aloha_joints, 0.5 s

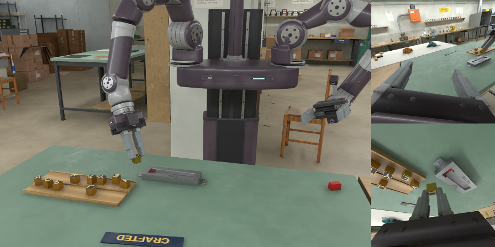R joints 37 21 68 75 75 31 -150, 403 -305 937, 38 34 -86, -68 73 -1, 21. L joints 72 57 38 113 -103 -79 134, 304 245 1033, 82 -56 -7, -55 -77 -31, 94. Torso joints 842. Base. Camera 1263 -89 1312, -95 -8 -31, -8 100 0
[1.255, 0.992, 0.661, 1.980, -1.790, -1.376, 2.341, 1.00, 0.641, 0.369, 1.185, 1.317, 1.304, 0.543, -2.626, 0.22, 0.842, 0.000, 0.000, 0.000]

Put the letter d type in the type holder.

[1.255, 0.992, 0.661, 1.980, -1.791, -1.376, 2.342, 1.00, 0.292, 0.372, 1.217, 1.307, 1.178, 0.581, -2.694, 0.00, 0.842, 0.000, 0.000, 0.001]
